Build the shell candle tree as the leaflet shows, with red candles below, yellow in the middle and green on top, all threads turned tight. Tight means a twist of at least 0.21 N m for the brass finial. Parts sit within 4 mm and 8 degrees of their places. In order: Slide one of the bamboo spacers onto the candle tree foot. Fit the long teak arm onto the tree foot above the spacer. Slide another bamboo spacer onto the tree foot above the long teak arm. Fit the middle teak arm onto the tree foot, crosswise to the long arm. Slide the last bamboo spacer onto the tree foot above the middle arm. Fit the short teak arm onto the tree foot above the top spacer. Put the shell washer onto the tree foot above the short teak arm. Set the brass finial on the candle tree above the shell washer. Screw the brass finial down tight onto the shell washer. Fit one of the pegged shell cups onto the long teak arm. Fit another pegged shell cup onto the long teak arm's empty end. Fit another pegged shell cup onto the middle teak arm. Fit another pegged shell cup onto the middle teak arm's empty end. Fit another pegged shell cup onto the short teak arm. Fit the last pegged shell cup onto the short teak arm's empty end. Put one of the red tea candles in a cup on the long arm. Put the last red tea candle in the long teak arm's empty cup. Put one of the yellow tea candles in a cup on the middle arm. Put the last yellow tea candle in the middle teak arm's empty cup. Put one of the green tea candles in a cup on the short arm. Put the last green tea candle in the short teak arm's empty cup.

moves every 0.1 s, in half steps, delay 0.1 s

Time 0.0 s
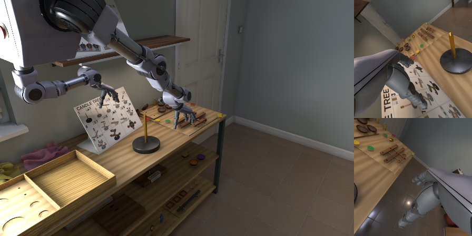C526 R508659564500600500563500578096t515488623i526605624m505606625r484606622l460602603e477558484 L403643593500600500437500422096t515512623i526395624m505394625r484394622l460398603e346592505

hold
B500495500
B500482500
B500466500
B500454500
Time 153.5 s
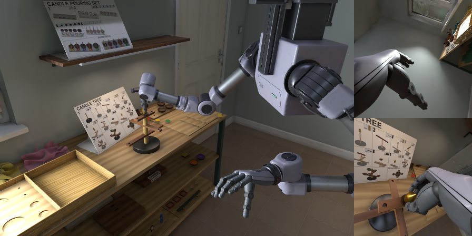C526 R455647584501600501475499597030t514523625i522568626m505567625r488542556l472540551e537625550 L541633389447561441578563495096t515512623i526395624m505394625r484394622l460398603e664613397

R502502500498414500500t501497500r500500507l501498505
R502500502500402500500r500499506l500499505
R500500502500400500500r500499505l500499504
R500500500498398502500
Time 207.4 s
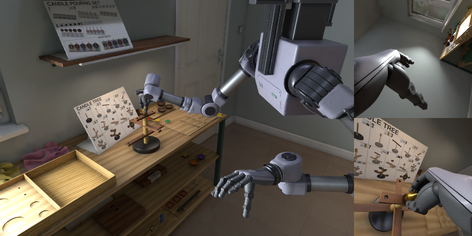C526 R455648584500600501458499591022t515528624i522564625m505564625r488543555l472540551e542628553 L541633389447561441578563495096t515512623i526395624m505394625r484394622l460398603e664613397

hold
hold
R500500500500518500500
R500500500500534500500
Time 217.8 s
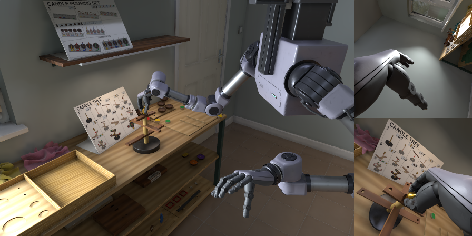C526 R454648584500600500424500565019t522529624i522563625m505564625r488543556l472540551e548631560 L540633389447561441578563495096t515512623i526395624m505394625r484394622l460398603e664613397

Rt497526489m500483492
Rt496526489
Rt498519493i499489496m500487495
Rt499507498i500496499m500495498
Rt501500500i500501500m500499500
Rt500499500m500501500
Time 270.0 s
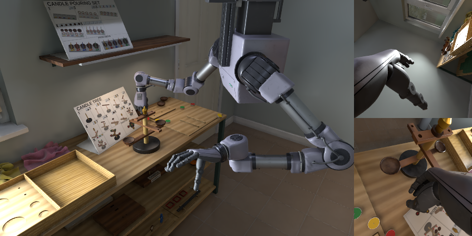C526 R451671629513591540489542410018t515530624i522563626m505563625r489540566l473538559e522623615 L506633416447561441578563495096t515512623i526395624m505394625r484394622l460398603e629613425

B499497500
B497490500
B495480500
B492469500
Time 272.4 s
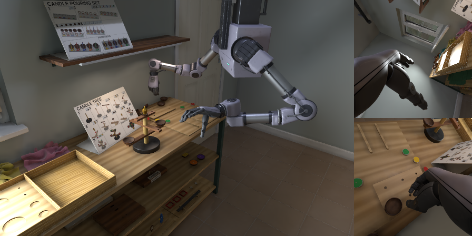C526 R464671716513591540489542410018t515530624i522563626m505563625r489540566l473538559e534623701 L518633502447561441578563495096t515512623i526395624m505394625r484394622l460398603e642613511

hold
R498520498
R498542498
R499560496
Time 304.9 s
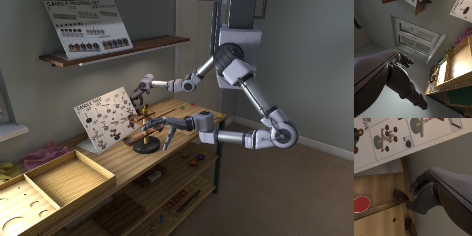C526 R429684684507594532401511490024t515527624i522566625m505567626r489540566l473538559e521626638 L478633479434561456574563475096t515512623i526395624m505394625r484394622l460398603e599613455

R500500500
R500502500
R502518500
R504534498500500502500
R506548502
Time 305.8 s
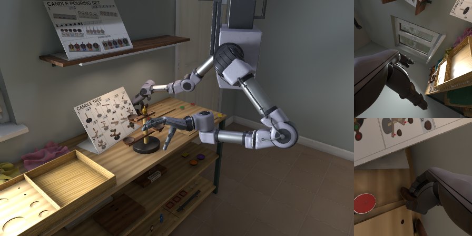C526 R430696685506594533401510490024t515527624i522566625m505567626r489540566l473538559e519625638 L478633479434561457574563475096t515512623i526395624m505394625r484394622l460398603e599613455

R500506502
hold
hold
hold
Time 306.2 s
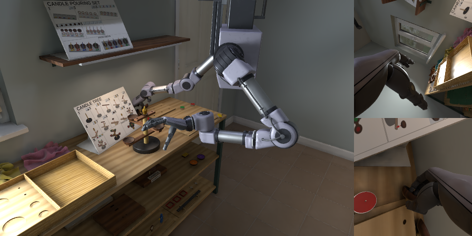C526 R430698686506594533401510490024t515527624i522566625m505567626r489540566l473538559e518625638 L478633479434561457574563475096t515512623i526395624m505394625r484394622l460398603e599613455

hold
hold
R500500498
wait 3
Rt500503500i500496500m500496500
Rt500504500i500495500m500494500
Ri500495500
Rt500504501i499495500m500494500
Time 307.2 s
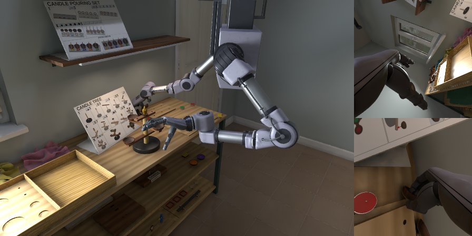C526 R430698686506594533401510490019t515529624i522564625m505563626r489540566l473538559e518625638 L478633479434561457574563475096t515512623i526395624m505394625r484394622l460398603e599613455

Ri500495500m500494500
Rt500504500i499495500m500494500
Rt500506500i499494500m500494500
Rt500506500i499494500m500494500
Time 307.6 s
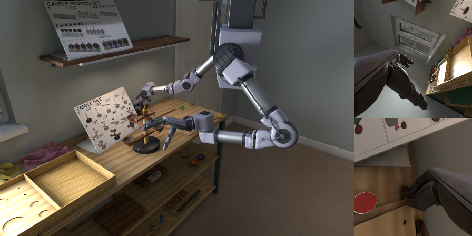C526 R430698686506594533401510490009t515533625i521558626m505556626r489540566l473538559e518625638 L478633479434561457574563475096t515512623i526395624m505394625r484394622l460398603e599613455

Rt500505500i499494500
Rt500506498i500496499m500496498
Rt502519493i499491496m500492495r500500498l500500498
Rt503530486i499486493m500487492r500500497
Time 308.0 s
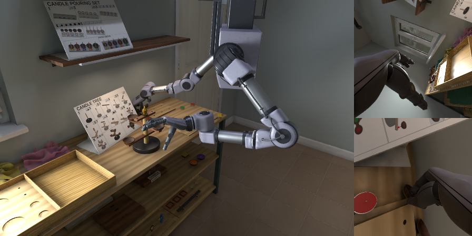C526 R430698686506594533401510490001t515536625i521553626m505552626r489540566l473538559e518625638 L478633479434561457574563475096t515512623i526395624m505394625r484394622l460398603e599613455

R500494500t505534483i499488493m500486491l500500497
R502484498t505535483i499485493m500484492r500500497
R506474496t505533484i499483492m500484491r500500497l500500498
R510470493l500500498
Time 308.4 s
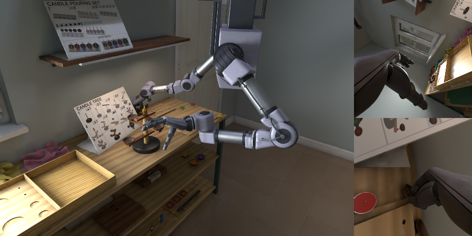C526 R430696686506594533401510490000t515539624i521552626m505551625r489540563l473538556e519626638 L478633479434561457574563475096t515512623i526395624m505394625r484394622l460398603e599613455

R508476494m500483490r500500497l500500498
R504488498
Rr500501497l500501498
hold
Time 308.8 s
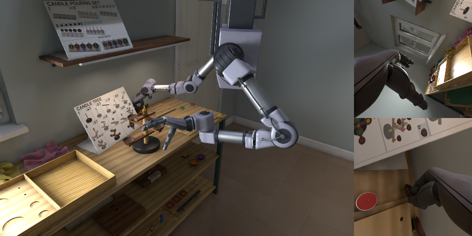C526 R432691684506594533401510490000t515539624i521552626m505551626r489540559l473538554e523628638 L478633479434561457574562475096t515512623i526395624m505394625r484394622l460398603e599613455

hold
R504482498r500501498l500501498
R512460493498498502500
R529442484496490508500
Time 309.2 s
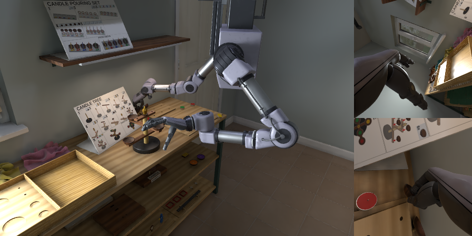C526 R432690684506594533401509490000t515539624i521552626m505551626r488541557l472539552e524629638 L478633479434561457574563475096t515512623i526395624m505394625r484394622l460398603e599613455

R549428473495482512500r500501499l500501499
R566426458491478519500
R571432448489474521500
R575436438485470521500
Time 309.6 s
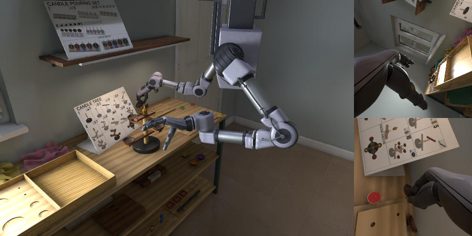C526 R440676679493595530402500479000t515539624i521552626m505551626r488542555l472540551e541636641 L478633479434561457574562475096t515512623i526395624m505394625r484394622l460398603e599613455

R571442434485470521500
R566444426483470521500
R562450421481470519500
R560452415479470519500
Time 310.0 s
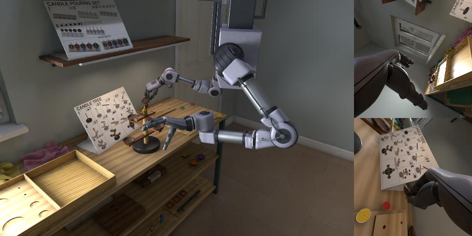C526 R455663664473595518410482460000t515539624i521552626m505551626r488543555l472541551e566637650 L478633479434561457574562475096t515512623i526395624m505394625r484394622l460398603e599613454

R553456413479470519500
R545460407479470519500
R537464406477470517500
R531468402477470515500
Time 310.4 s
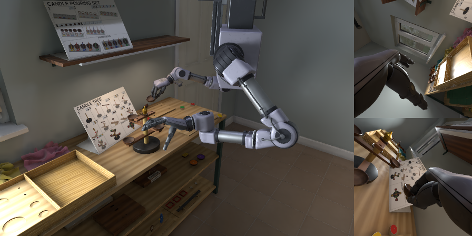C526 R466653645458591498424464445000t515539624i521552626m505551626r488543555l472541551e583632657 L478633479434561457574562475096t515512623i526395624m505394625r484394622l460398603e599613455

R525470397477470513500
R514476393475472513500
R506482394475472511500
R498490396478474509500
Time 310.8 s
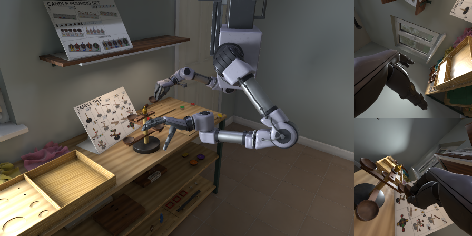C526 R471646622452584475441448438000t515539624i521552626m505551626r488543555l472541551e586635652 L478633479434561456574562475096t515512623i526395624m505394625r484394622l460398603e599613455

R491498406482480507500
R488510431488488505500
R492516458
R497512484
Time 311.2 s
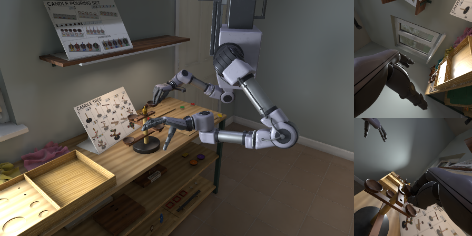C526 R470646602452577458454437438000t515539624i521552626m505551626r488543555l472541551e580643632 L478633478434561456574563475096t515512623i526395624m505394625r484394622l460398603e600613455

hold
R500502500
hold
R498502500
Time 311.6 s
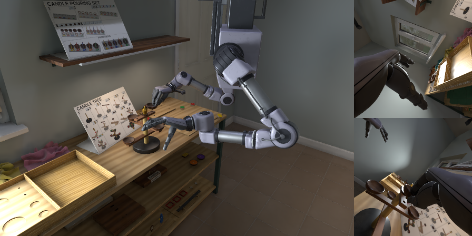C526 R470647600452577457454437438000t515539624i521552626m505551626r488543555l472541551e580644627 L478633479434561456574563475096t515512623i526395624m505394625r484394622l460398603e599613455

R498510502
R496520504
R498522502
R500516500
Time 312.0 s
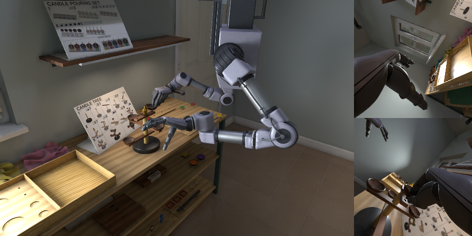C526 R469650601453577457454437438000t515539624i521552626m505551626r488543555l472541551e580644628 L478633479434561457574563475096t515512623i526395624m505394625r484394622l460398603e599613455

R500514500
R498516500
R498512498500500498500
Rt504533484i499482492m500485492
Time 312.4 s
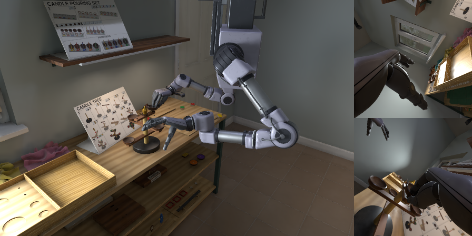C526 R469652601452576457454436438000t516538625i521552626m505550625r488543555l472541551e580644628 L478633479434561457574562475096t515512623i526395624m505394625r484394622l460398603e599613455

hold
hold
R498498498
R498490498
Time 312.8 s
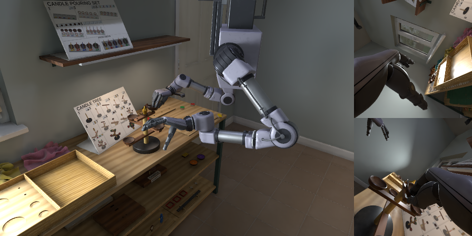C526 R469652601452576456454436438000t516538625i521551626m505550625r488543555l472541551e580644628 L478633479434561457574563475096t515512623i526395624m505394625r484394622l460398603e599613455

R498484498
R500482500
R500488500
hold
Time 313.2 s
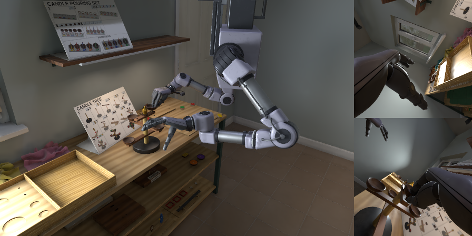C526 R469649601453577457454437438000t516538625i521552626m505550625r488543555l472541551e579644628 L478633478434561457574563475096t515512623i526395624m505394625r484394622l460398603e599613455

hold
hold
R502502498506500500500
R502504498512500499500
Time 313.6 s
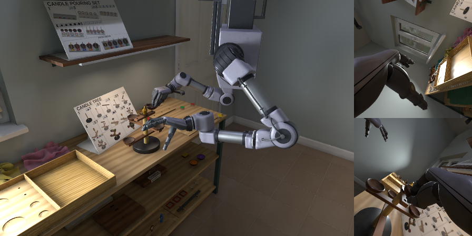C526 R469649601453577457454437438000t516538625i521552626m505550625r488543555l472541551e579644628 L478633479434561457574563475096t515512623i526395624m505394625r484394622l460398603e599613455

R500508498512500499500
R500512498
R500514498
R500516500
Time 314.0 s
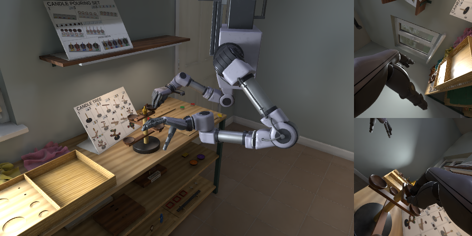C526 R469651600453580462454441434000t516538625i521552626m505550625r488543555l472541551e578645623 L478633479434561457574563475096t515512623i526395624m505394625r484394622l460398603e599613455

hold
hold
hold
R500498498
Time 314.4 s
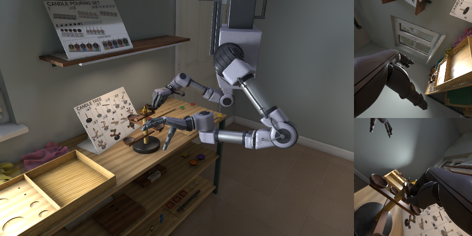C526 R469651600453580462454441434000t516538625i521552626m505550625r488543555l472541551e579645623 L478633479434561457574563475096t515512623i526395624m505394625r484394622l460398603e599613455

R500490498t503533484m500487492
R500484498
R500482500502500500500
R500488500
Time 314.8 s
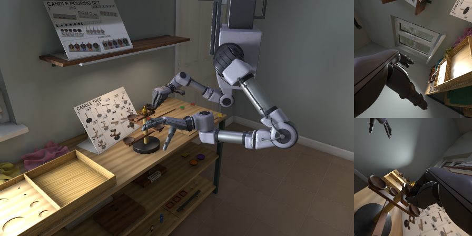C526 R469649600453580462453441434000t515538625i521551626m505550625r488543555l472541551e578645623 L478633478434561457574563475096t515512623i526395624m505394625r484394622l460398603e599613455

hold
hold
hold
R498508504498500500500
R496516506496500498500
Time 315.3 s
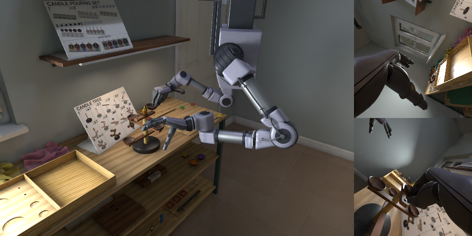C526 R469648600453580463453442433000t515538625i521551626m505550625r488543555l472541551e578645623 L478633479434561457574563475096t515512623i526395624m505394625r484394622l460398603e599613455

R498516504
R498512500
R500514498
R500514498
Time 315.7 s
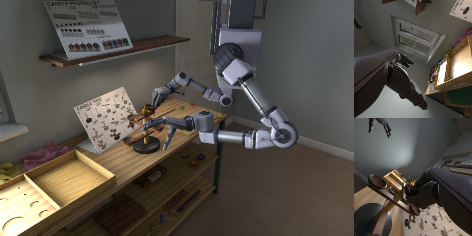C526 R469651601454580461453441434000t515538625i521551626m505550625r488543555l472541551e578644625 L478633479434561457574563475096t515512623i526395624m505394625r484394622l460398603e599613455

R500512500
hold
hold
R500500498
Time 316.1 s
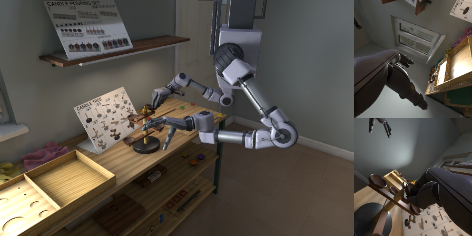C526 R469651601453579461454440435000t515538625i521551626m505550625r488543555l472541551e578644625 L478633479434561457574563475096t515512623i526395624m505394625r484394622l460398603e599613455

R500492498
R498486498
R500482500
hold
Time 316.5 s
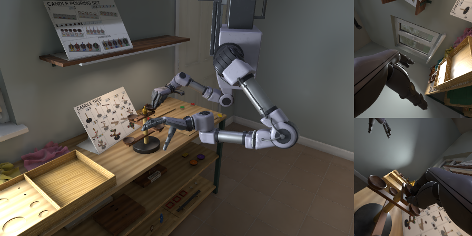C526 R469650601454580461453441434000t515538625i521551626m505550625r488543555l472541551e577645624 L478633478434561456574563475096t515512623i526395624m505394625r484394622l460398603e599613455

R500496500
hold
hold
R502508500498500498500
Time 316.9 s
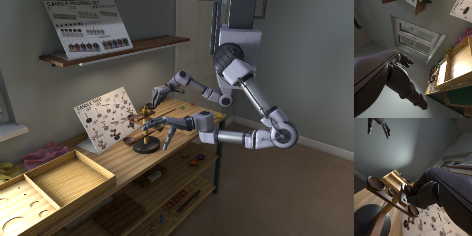C526 R469648601454580461453441434000t515538624i521551626m505550625r488543555l472541551e577645624 L478633479434561457574563475096t515512623i526395624m505394625r484394622l460398603e599613455

R504516500496500496500
R504516500
R502512500
R500514498
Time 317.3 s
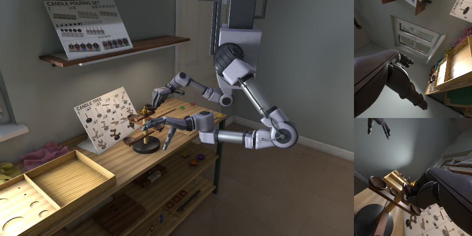C526 R469651601455580460452441435000t515538625i521551626m505550625r488543555l472541551e578644625 L478633479434561457574563475096t515512623i526395624m505394625r484394622l460398603e599613455

R498514498
R500512498
Ri499482491m500487493
hold
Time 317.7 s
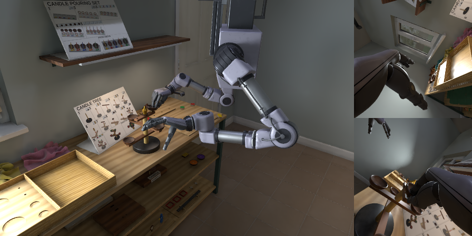C526 R469652601454579460452440436000t515538625i521551626m505550625r488543555l472541551e578644625 L478633479434561457574563475096t515512623i526395624m505394625r484394622l460398603e599613455

hold
R500498498
R500490498
R498484498
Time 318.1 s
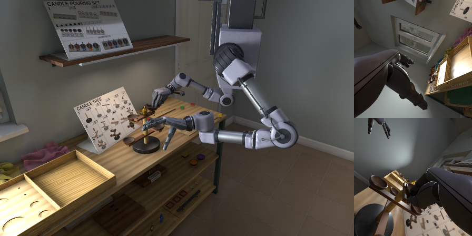C526 R469651600455580460452440436000t515538625i521551625m505550625r488543555l472541551e578644625 L478633479434561457574563475096t515512623i526395624m505394625r484394622l460398603e599613455

R500482500
R500488500
R500496500
hold
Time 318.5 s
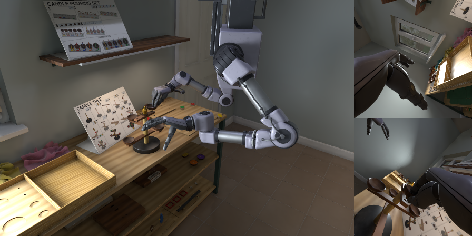C526 R469648600455580460452441435000t515538624i521551625m505551626r488543555l472541551e577645625 L478633479434561457574563475096t515512623i526395624m505394625r484394622l460398603e599613455

hold
R498504502500500498500
R496510502500500494500
R498512502
R500512500
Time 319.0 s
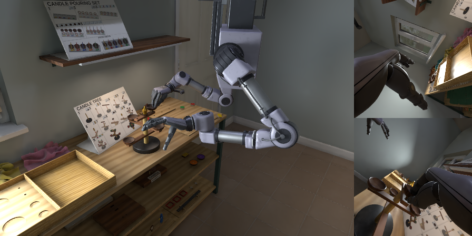C526 R469649601457581460451442435000t515538624i521551625m505551626r488543555l472541551e577645625 L478633479434561457574563475096t515512623i526395624m505394625r484394622l460398603e599613455

R500514500
R500514498
R500512498
hold
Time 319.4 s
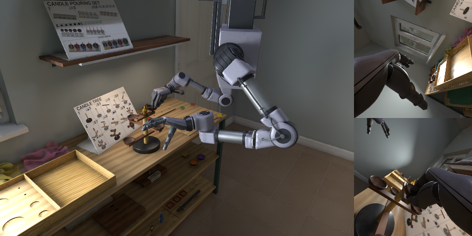C526 R469651601457581460451441436000t515538625i521551625m505550626r488543555l472541551e577645625 L478633479434561457574563475096t515512623i526395624m505394625r484394622l460398603e599613455

hold
hold
R500498498
R500488498
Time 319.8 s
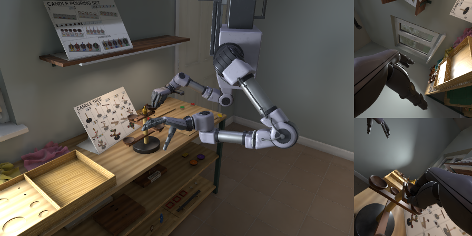C526 R469651601457580460451441436000t515538625i521551625m505550625r488543555l472541551e577645625 L478633479434561457574563475096t515512623i526395624m505394625r484394622l460398603e599613455

R498484498
R500482500
R500488500
hold
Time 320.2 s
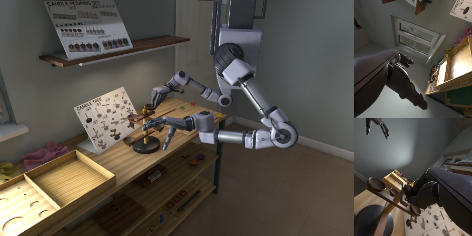C526 R469648600457581460450442436000t515538625i521551625m505551626r488543555l472541551e576645625 L478633479434561457574563475096t515512623i526395624m505394625r484394622l460398603e599613455

hold
R502508504
R504516508498500500500
R504516506
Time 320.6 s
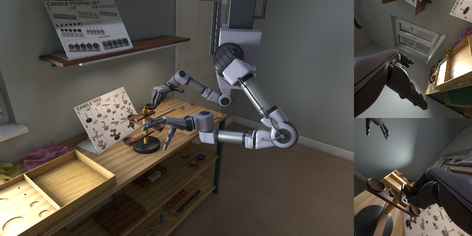C526 R469648601457581460450442435000t514538625i521551625m505551626r488543555l472541551e576645625 L478633478434561457574563475096t515512623i526395624m505394625r484394622l460398603e599613455

R500512502
R498512498
R500512500
Rt505533483
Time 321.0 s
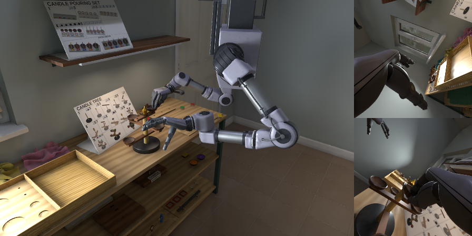C526 R469651601457581459451441436000t514538625i521551625m505551626r488543555l472541551e577644626 L478633478434561457574563475096t515512623i526395624m505394625r484394622l460398603e599613455

R500502500
hold
hold
R502500500
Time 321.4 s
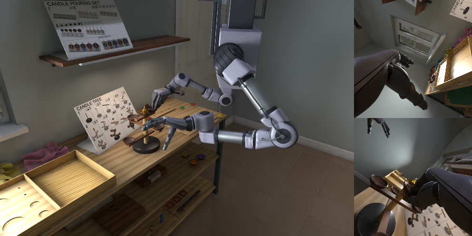C526 R469652601457581459451441436000t515539624i521551625m505551626r488543555l472541551e578644626 L478633479434561457574563475096t515512623i526395624m505394625r484394622l460398603e599613455

hold
R502500498
hold
hold
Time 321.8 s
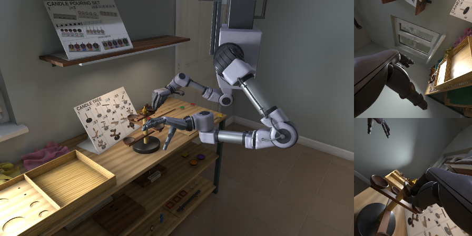C526 R469652601457581459451441436000t515539624i521551625m505551626r488543555l472541551e578644626 L478633479434561457574563475096t515512623i526395624m505394625r484394622l460398603e599613455

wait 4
R504500500
R506500498
hold
hold
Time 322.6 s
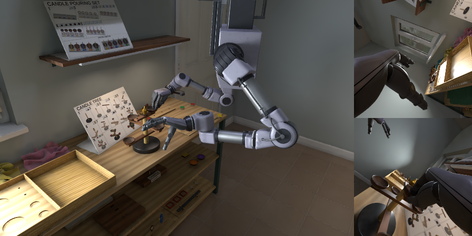C526 R470652601457581459451441436000t515539624i521551625m505551626r488543555l472541551e578644625 L478633479434561457574563475096t515512623i526395624m505394625r484394622l460398603e599613455

hold
hold
hold
hold
R500500502
